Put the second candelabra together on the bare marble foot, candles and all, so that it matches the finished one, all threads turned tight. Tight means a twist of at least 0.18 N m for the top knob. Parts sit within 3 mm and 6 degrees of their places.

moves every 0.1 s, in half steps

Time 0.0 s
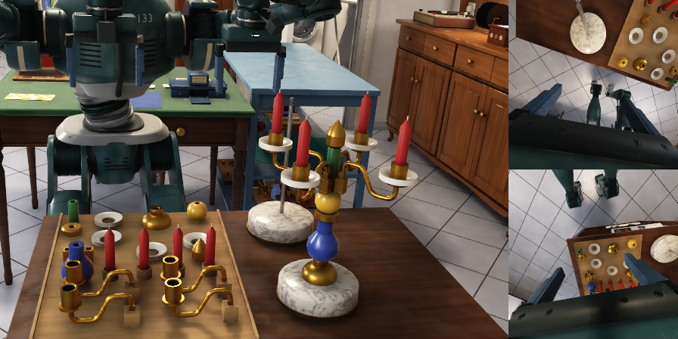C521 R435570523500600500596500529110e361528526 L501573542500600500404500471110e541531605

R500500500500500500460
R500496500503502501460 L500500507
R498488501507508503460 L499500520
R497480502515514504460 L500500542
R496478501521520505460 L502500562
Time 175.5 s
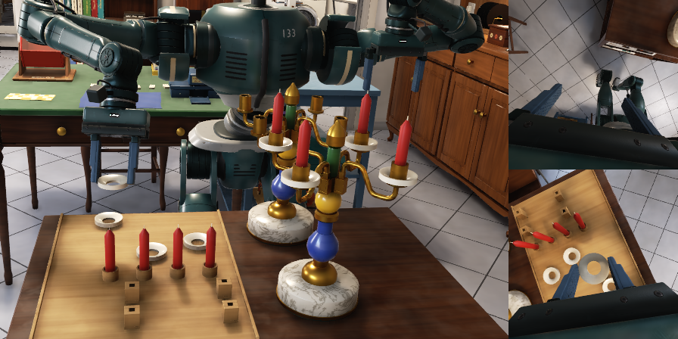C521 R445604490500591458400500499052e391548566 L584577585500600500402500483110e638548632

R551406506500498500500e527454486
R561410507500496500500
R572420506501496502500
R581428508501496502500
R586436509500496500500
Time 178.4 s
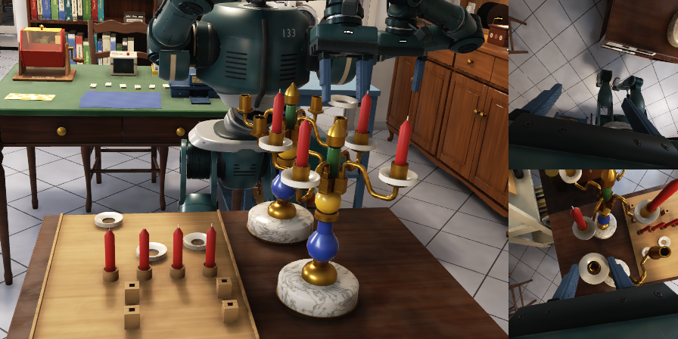C521 R543565499505592460402497483052e472525551 L585577585500600500402500483110e638547632

R503524501
R500524500
R498522501
R500518500
R501518502
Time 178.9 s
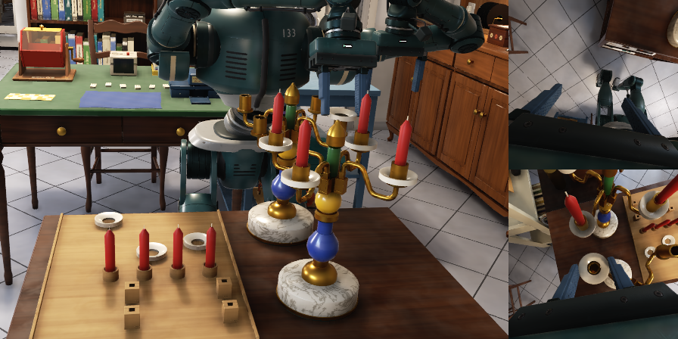C521 R544571499505592460402497483052e472527549 L585577585500600500402500483110e638547632

R501516502
hold
hold
hold
R500510500
R498520501
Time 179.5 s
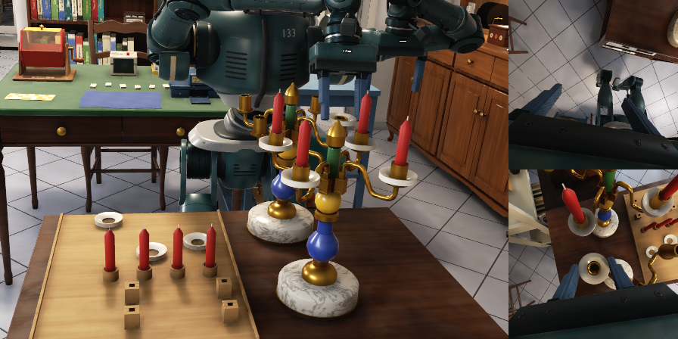C521 R544574499505592460402497483052e471528549 L585577585500600500402500483110e638547632

R497526499
R499522498
R500514500
hold
hold
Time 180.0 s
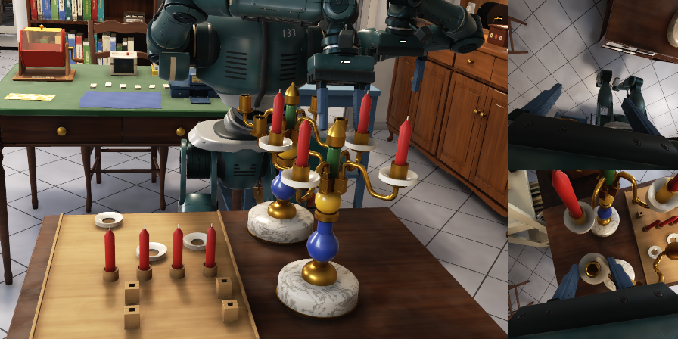C521 R543578499505591460402497482052e470529548 L585577585500600500402500483110e638547632

R500504500501500502513
hold
hold
hold
hold
hold
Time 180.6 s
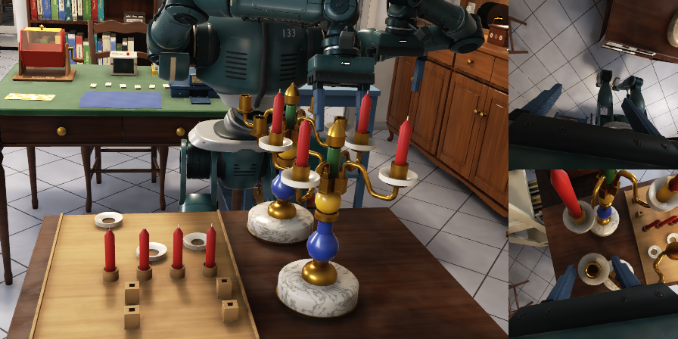C521 R543578499504592460402497482065e471530548 L585577585500600500402500483110e638547632

R498488508500500500503
R494474519
R483454531e477464513
R469442536
R442444525499500498500
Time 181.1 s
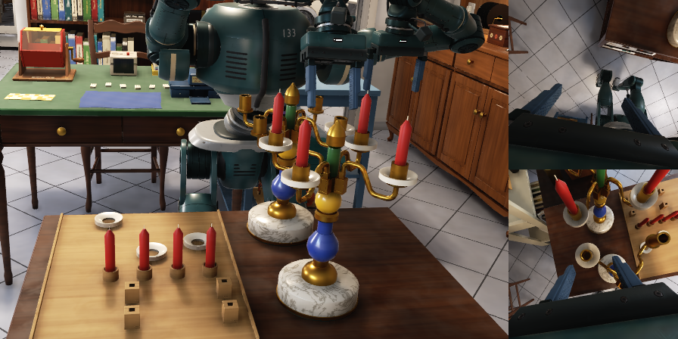C521 R538568506504592460402497482068e466523550 L585577585500600500402500483110e638547632

R415456507
R399468494
R393482489499500498500
R390502486
R392524485
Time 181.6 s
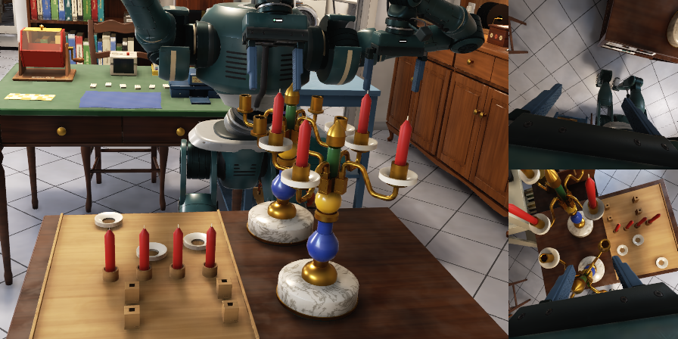C521 R510563504506591459402499482068e439520551 L584577585500600500402500483110e638548632

R400546486500500500500e406524509
R409564488e410532511
R420576490499500498500e424538509
R427586490
R440592490
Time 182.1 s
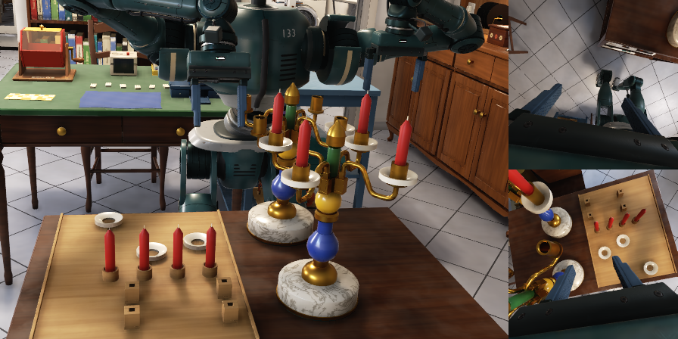C521 R488583502507591458402500482068e416529553 L584577585500600500402500483110e638548632

R451600492
R465606495
R476608497
R489604498e496538488
R494596499e507530485
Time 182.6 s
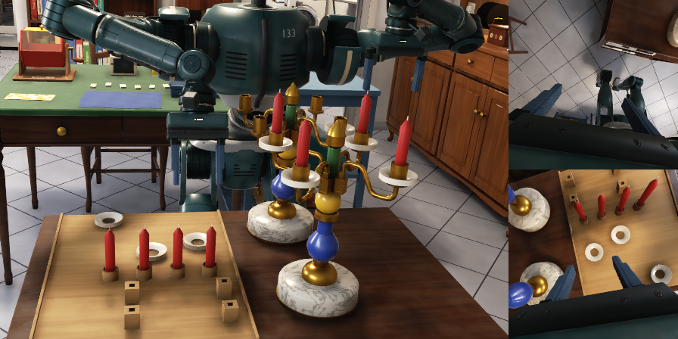C521 R481612501507591459402499482068e409542552 L584577585500600500402500483110e638548632

R500568500499500498500
R500542500
R500518500
hold
R500500500
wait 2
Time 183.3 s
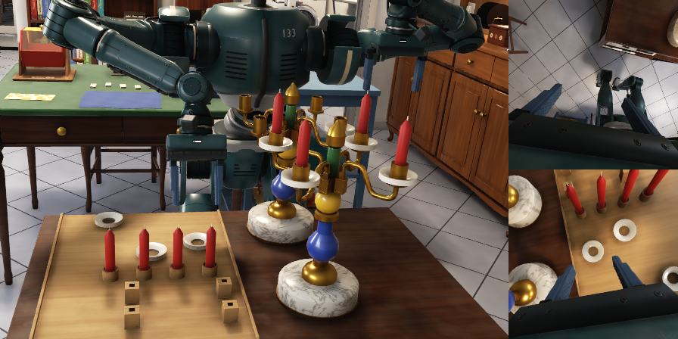C521 R481619501508591458402500482068e410546550 L585577585500600500402500483110e638547632

R501508494
R502518489
R502534479
R505548472
R507552471
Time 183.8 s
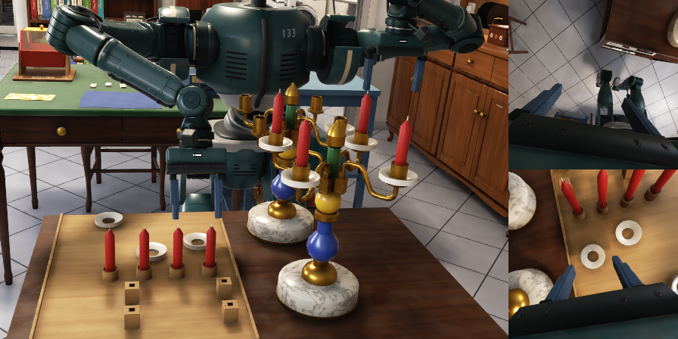C521 R481626497508591458402500482068e413550547 L585577585500600500402500483110e638547632

R505546472500502500500
R504532481
R502520489
R501510494
hold
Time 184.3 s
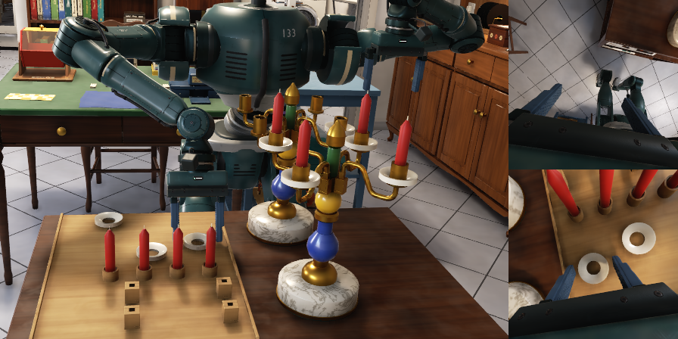C521 R482634492507591458401500483068e416554545 L585577585500600500402500483110e638547632

hold
R500500500500500500460
R500500500500500500460
R500500500500500500460
R500500500500500500460
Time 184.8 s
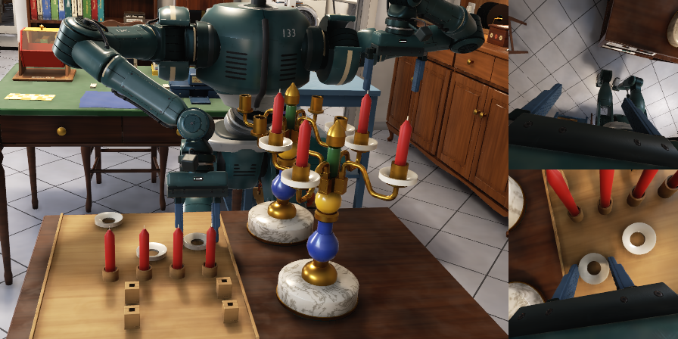C521 R482635492507591458402500483053e416554545 L585577585500600500402500483110e638547632

R500500500500500500490
R500500500500500500490
R500500500500500500490
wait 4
R500486500
R500470500
R500444500e494468509
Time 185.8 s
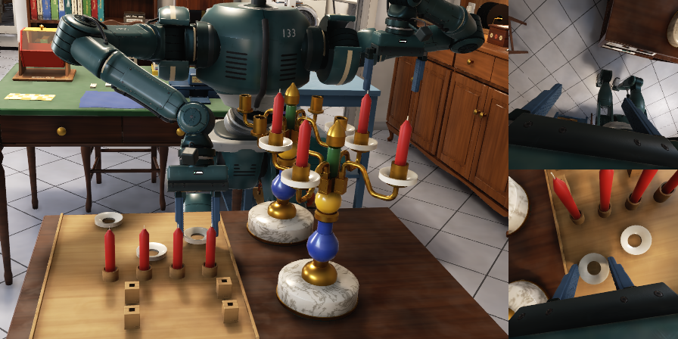C521 R482630492507591458401500483052e416553545 L585577585500600500402500483110e638547632

R500422500e494458512
R501404502e491452516
R504396502
R507392500
R512394499
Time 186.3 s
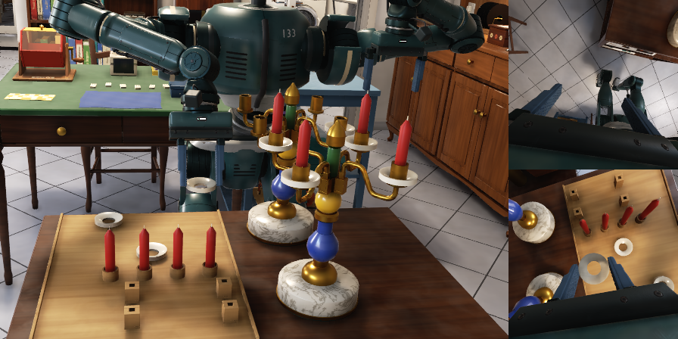C521 R483603492507591458401500483052e414541549 L585577585500600500402500483110e638548632

R517394500
R522396500502500499500
R526396499e526456506
R530398501e533454506
R537404501503498501500e541458503
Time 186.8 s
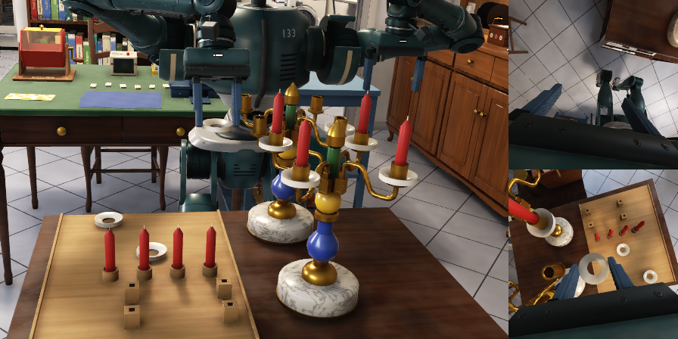C521 R490575492508591459401501483052e419530551 L585577585500600500402500483110e638547632

R546416500
R559444501502500499500
R568472499501500497500
R556494500502500499500
R536502499502500499500
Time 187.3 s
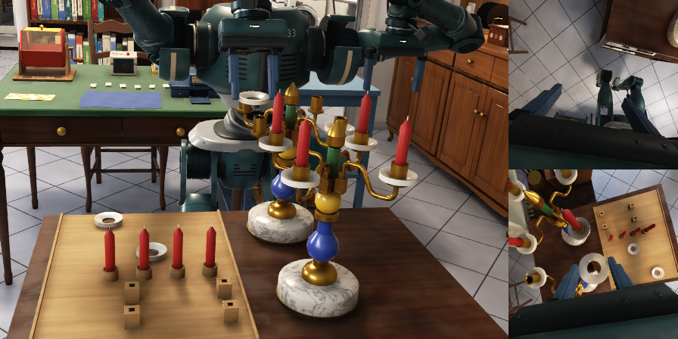C521 R505564492509592461402502482052e434524549 L585577585500600500402500483110e638547632

R517502500
hold
hold
hold
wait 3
R503508501
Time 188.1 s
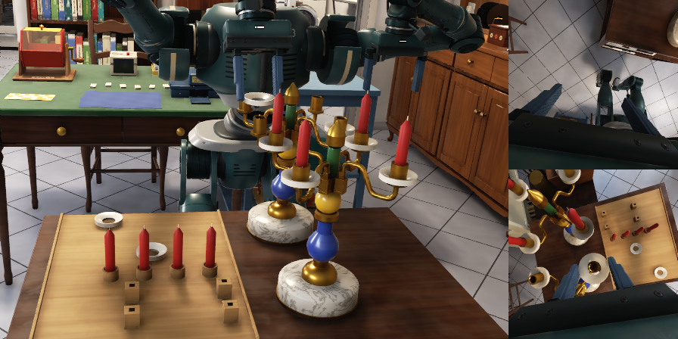C521 R506565492509592461402503482052e436524549 L585577585500600500402500483110e638547632

R504516502
R504522502
R502522503
R501522502
R501520502
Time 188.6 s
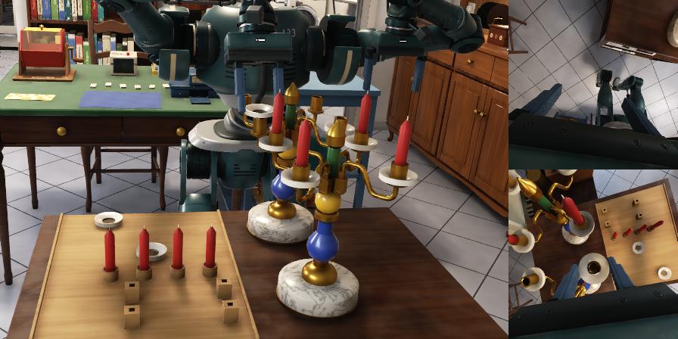C521 R507570492509592461402503482052e435526548 L585577585500600500402500483110e638547632

R500518500
R500514500
R500508500
R500504500
hold
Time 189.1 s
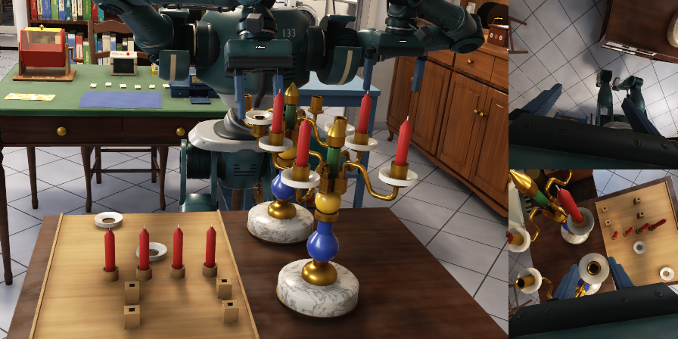C521 R507573493509592461402502482052e435527547 L585577585500600500402500483110e638547632

hold
R500510500
R500520500
R500526500
R500522500
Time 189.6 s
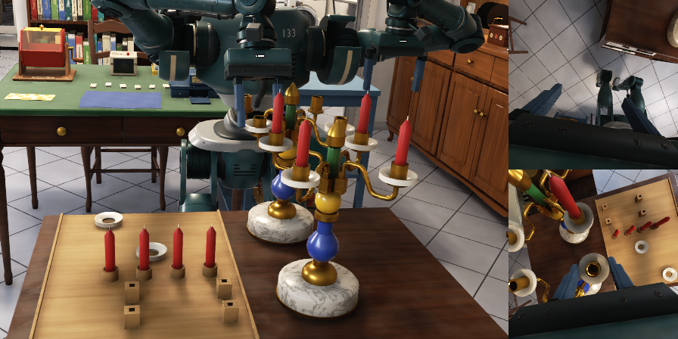C521 R507577493509592461402502482052e434528547 L585577585500600500402500483110e638547632

R500512500
R500504500
hold
hold
R500502500500500500513
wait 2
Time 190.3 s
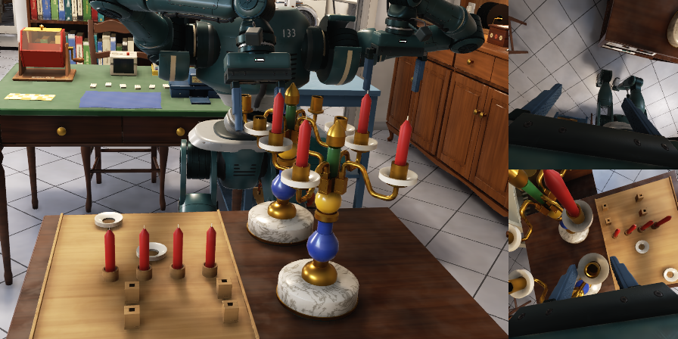C521 R507578493509592461402503482065e434529546 L585577585500600500402500483110e638548632

hold
hold
hold
R498490508500500500503
R496478519
R487466534
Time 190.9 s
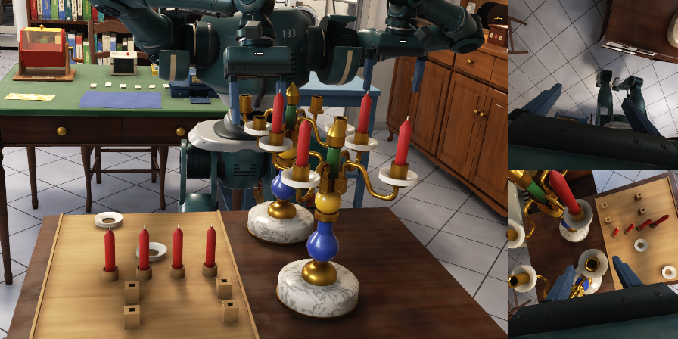C521 R507575496510592461402503482068e433528547 L585577585500600500402500483110e638547632

R476468546e467476523
R460494547e453486523
R446528542498500501500
R434558528
R429574520
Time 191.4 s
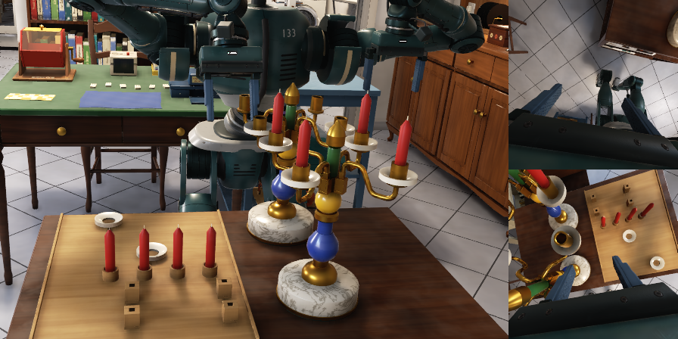C521 R493581506509591460402502482068e419527553 L585577585500600500402500483110e638548632

R427582507499500503500
R426586495
R429584481e447544515
R432580469498500501500e457538515
R436578457
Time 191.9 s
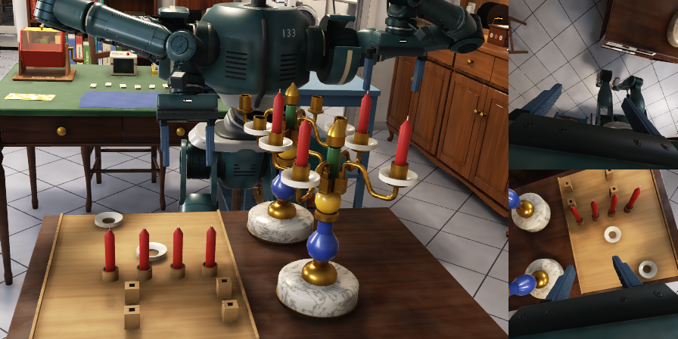C521 R474603502508591459402501482068e404539557 L585577585500600500402500483110e638548632

R441574446
R446568443498502501500
R451560446
R466542461
R479524476
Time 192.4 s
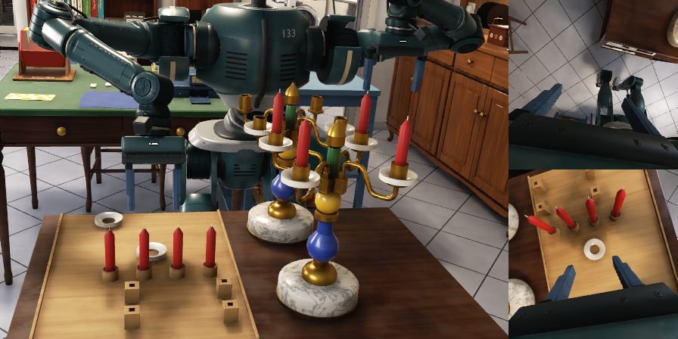C521 R461619489507591459402500483068e400548557 L584577585500600500402500483110e638548632

R489510488
hold
hold
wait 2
R502508496
R505518489
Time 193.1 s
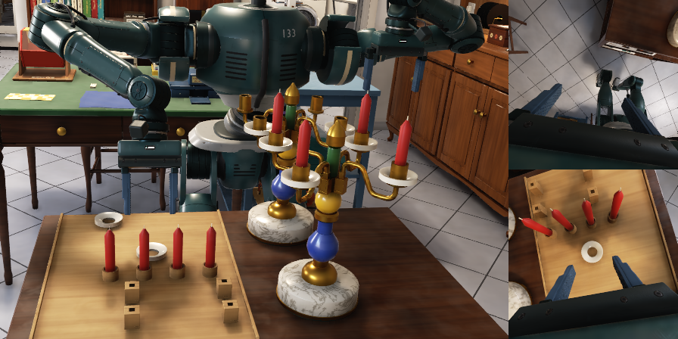C521 R461620488507591458402500483068e400550556 L585577585500600500402500483110e638548632

R505534479
R505548472
R505550472e524516479
R506544474e522512482
R504532481
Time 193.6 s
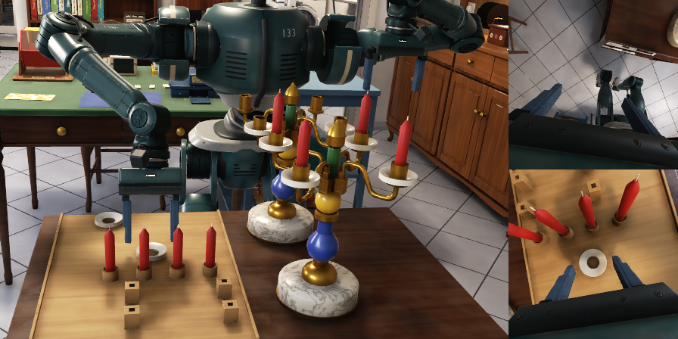C521 R462631482507591459402500483068e406554551 L585577585500600500402500483110e638547632

R501522487
hold
R502502499
hold
R500500500500500500460
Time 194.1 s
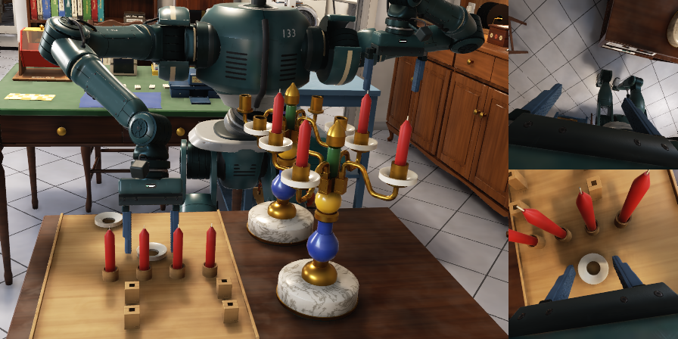C521 R462634480507591458402500483068e407555550 L585577585500600500402500483110e638548632

R500500500500500500460
R500500500500500500460
R500500500500500500460
R500500500500500500490
R500500500500500500490
R500500500500500500490
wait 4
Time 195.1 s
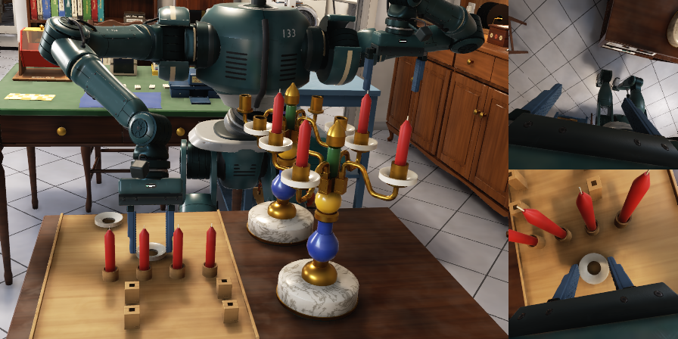C521 R462634480507591458402500483052e407555550 L585577585500600500402500483110e638548632

R500486500
R500468500
R502440503
R507416507
R515398511e495456513
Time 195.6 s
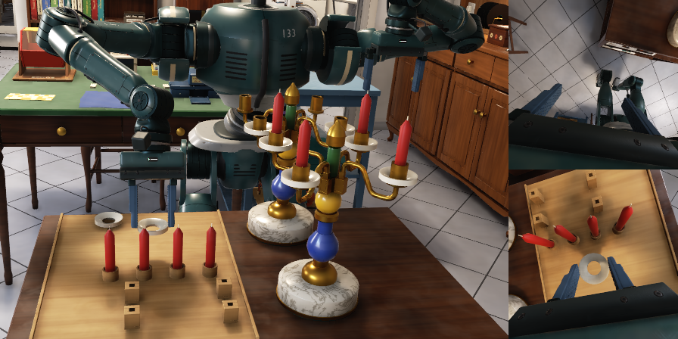C521 R463619481507591458401500483052e406551552 L585577585500600500402500483110e638548632

R525394519e501452512
R534396525e507452510
R542400532
R551408538498500501500
R557414543
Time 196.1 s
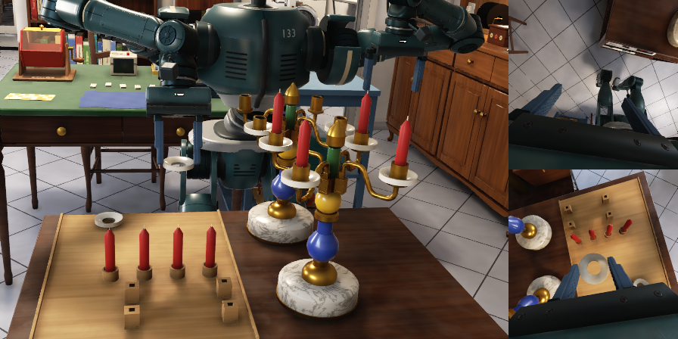C521 R475592489507590457401499483052e408538554 L585577585500600500402500483110e638548632

R561416546
R562418547
R565422548e543448502
R566424549
R571426553498498501500
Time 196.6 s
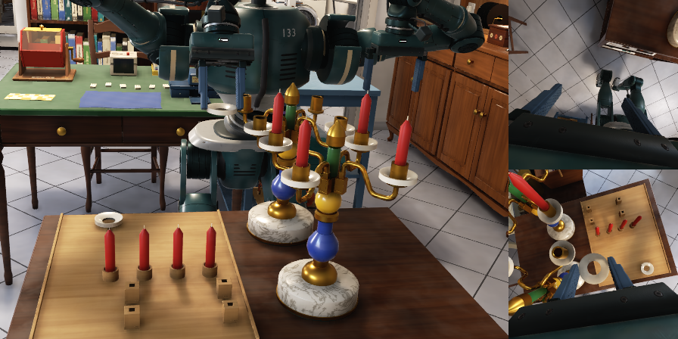C521 R492570502507590457401499483052e418525555 L585577585500600500402500483110e638547632

R572434555
R575438555
R579442558
R580448559498500501500
R582456562e576458518
